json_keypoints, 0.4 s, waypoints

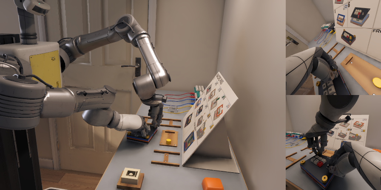R 552 -65 45, 15 58 -80, 97 8 24, 6, tips 17 40 134, 26 61 135, 7 62 135, -11 44 71. L 608 35 43, 0 0 -100, -25 -97 0, 6, tips 17 -39 134, 25 -59 135, 6 -62 135, -11 -43 65. Base. Camera 708 -917 481, -16 94 -30, 98 18 2
{"right": {"points": [534.0, -134.1, 141.1, 539.9, -65.8, 41.7, 565.0, -63.9, 47.9], "thumb": [16.8, 39.8, 133.8], "index": [26.0, 61.5, 135.4], "middle": [6.8, 62.2, 135.3], "ring": [-10.7, 43.6, 71.0]}, "left": {"points": [608.0, 35.7, 163.5, 604.8, 22.8, 43.5, 611.2, 47.7, 43.5], "thumb": [16.7, -39.1, 133.7], "index": [25.2, -59.5, 134.5], "middle": [6.4, -62.4, 135.3], "ring": [-10.5, -43.1, 65.4]}, "base": [0.0, 0.0, 0.000]}

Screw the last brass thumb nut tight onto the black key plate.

{"right": {"points": [534.9, -133.7, 125.7, 531.1, -66.9, 23.8, 573.5, -63.8, 33.6], "thumb": [13.7, 21.5, 137.0], "index": [26.1, 61.7, 135.5], "middle": [5.8, 60.2, 135.2], "ring": [-10.6, 43.6, 71.1]}, "left": {"points": [608.3, 36.9, 162.8, 598.4, 32.8, 42.8, 617.0, 40.3, 42.7], "thumb": [17.7, -59.4, 125.8], "index": [23.5, -51.1, 131.8], "middle": [6.3, -51.9, 130.6], "ring": [-10.5, -44.5, 61.5]}, "base": [-0.1, -0.1, 0.000]}
